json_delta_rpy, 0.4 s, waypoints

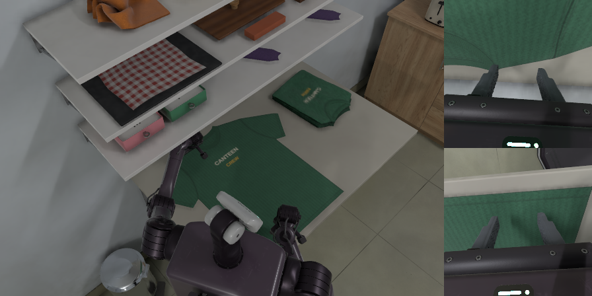R 374 -96 57, 9 7 -99, -86 50 -5, 60. L 656 423 67, 24 34 -91, -84 55 -1, 60. Base. Camera -314 -170 1495, 57 24 -79, 32 -94 -6

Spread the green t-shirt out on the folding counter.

{"right": {"position": {"x": -12.3, "y": 7.0, "z": -33.9}, "rotation": {"roll": -0.3, "pitch": 3.2, "yaw": 0.1}}, "left": {"position": {"x": 12.7, "y": 18.2, "z": -43.4}, "rotation": {"roll": -5.2, "pitch": 4.3, "yaw": 2.9}}, "base": {"forward": 0.0, "left": -0.1, "turn_left": 0.0}}
